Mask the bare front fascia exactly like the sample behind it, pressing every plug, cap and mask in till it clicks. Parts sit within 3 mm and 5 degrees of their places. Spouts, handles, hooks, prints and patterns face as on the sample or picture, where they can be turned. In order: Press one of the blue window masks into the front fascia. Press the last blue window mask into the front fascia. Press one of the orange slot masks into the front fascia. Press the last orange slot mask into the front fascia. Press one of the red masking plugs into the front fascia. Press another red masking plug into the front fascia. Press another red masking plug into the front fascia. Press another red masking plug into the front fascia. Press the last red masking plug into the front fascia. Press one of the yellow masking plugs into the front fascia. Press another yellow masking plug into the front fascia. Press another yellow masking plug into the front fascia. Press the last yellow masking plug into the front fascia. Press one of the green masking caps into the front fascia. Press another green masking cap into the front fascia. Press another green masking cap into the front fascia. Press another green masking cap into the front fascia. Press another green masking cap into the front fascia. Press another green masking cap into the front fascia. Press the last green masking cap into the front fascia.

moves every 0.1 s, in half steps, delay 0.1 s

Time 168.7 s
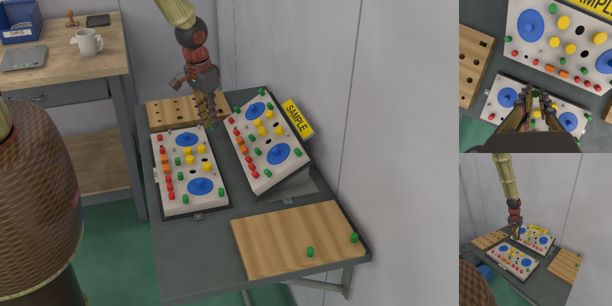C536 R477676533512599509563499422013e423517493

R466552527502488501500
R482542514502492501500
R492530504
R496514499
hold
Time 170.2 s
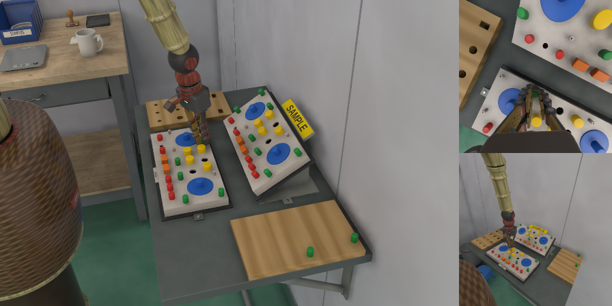C536 R471693539512599511568500427013e426531503

R497508498
R497496498
R497494498
R497492498
hold
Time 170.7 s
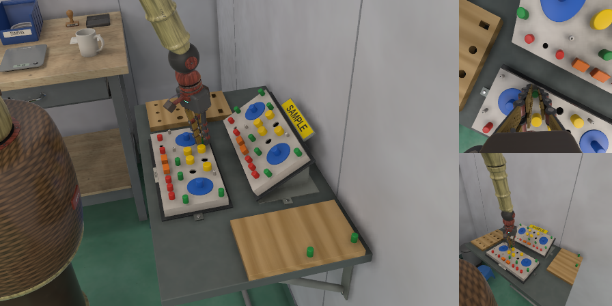C536 R471693539511599510568500427013e426531503

hold
R497492498500498500510
R497492498500498500508
hold
hold
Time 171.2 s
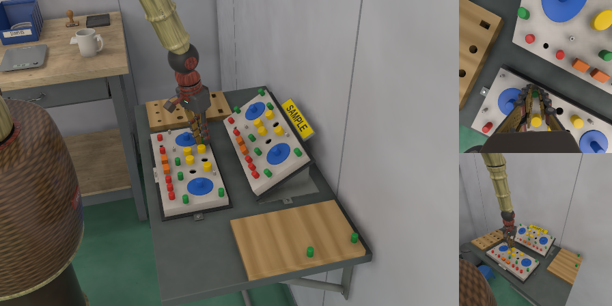C536 R471693539511599511569500427013e426531503

hold
hold
R501490498
R503472502
R511456493
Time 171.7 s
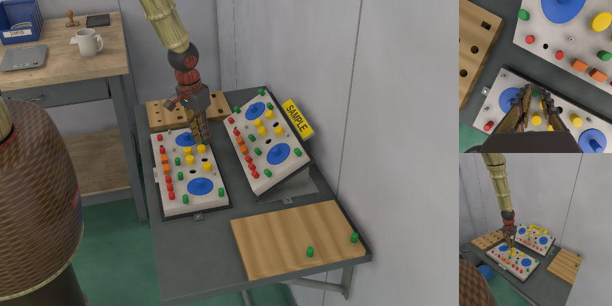C536 R471692539511599511569500427021e426530502

R517452472
R528458446499500502505
R543466427498500503500
R549478416
R552488411498500503500
